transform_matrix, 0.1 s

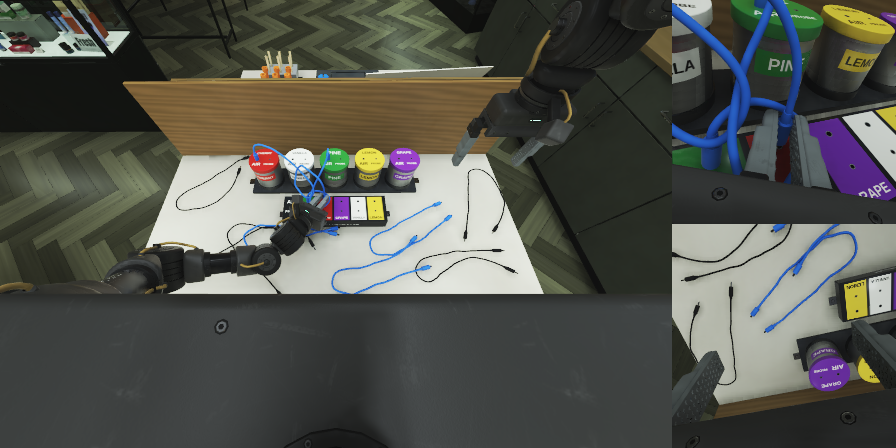R 431 -301 372, 0 0 -100, 0 100 0, 110. L 537 44 73, 85 -44 -29, -46 -89 -1, 12. Base. Head 0 63. Camera 113 0 708, 46 0 -89, 0 -100 0
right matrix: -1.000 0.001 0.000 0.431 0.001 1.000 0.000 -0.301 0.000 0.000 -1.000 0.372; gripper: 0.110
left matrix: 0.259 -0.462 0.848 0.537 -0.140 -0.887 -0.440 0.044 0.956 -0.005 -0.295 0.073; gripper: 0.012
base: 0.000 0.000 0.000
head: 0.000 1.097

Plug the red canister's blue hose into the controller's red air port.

right matrix: -1.000 0.001 0.000 0.432 0.001 1.000 0.000 -0.301 0.000 0.000 -1.000 0.371
left matrix: 0.283 -0.469 0.836 0.537 -0.151 -0.883 -0.444 0.044 0.947 -0.001 -0.321 0.066; gripper: 0.000
